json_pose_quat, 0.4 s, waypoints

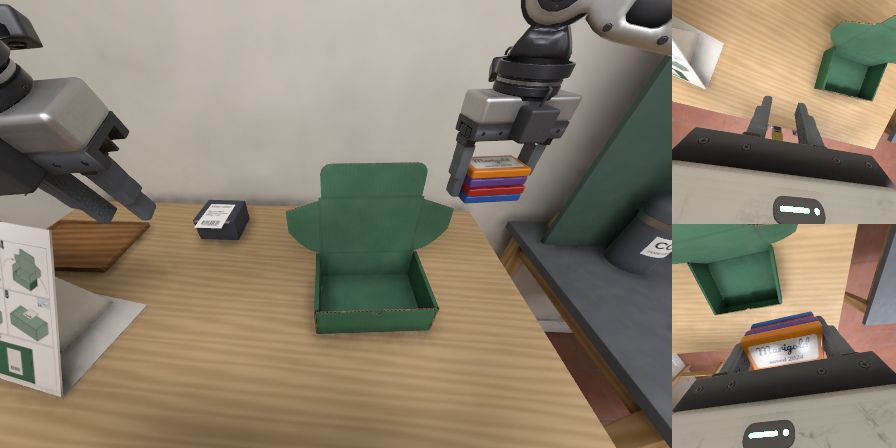R 438 -230 340, 0 0 -100, 5 -100 0, 80. L 356 213 369, 33 -7 -94, 0 -100 7, 34. Base. Camera 126 -4 524, 78 -3 -62, -4 -100 0
{"right": {"position": [0.438, -0.230, 0.340], "rotation": [0.001, 1.000, 0.026, 0.002], "gripper": 0.080}, "left": {"position": [0.356, 0.213, 0.369], "rotation": [0.034, 0.985, 0.004, 0.168], "gripper": 0.034}, "base": [0.000, 0.000, 0.000]}

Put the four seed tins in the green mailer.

{"right": {"position": [0.472, -0.146, 0.206], "rotation": [0.001, 1.000, 0.008, 0.001], "gripper": 0.069}, "base": [0.000, 0.000, -0.001]}
